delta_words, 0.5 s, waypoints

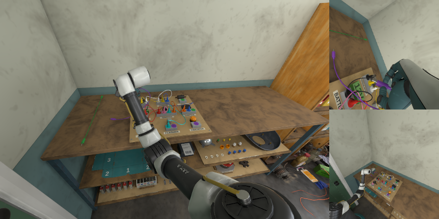R -147 353 616, 13 90 42, -69 -22 69, 1, tips 19 34 106, 18 57 108, 7 45 63, -10 43 56, -22 42 51. Base. Head -41 34. Camera 561, 2 60 80, 100 -4 0

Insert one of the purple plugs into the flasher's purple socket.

R right 116 down 50 near 9 tipaway 4 cw 9 tipright 10 close 1t501505497i502494497m500500500r500499500l500500500 B500500500
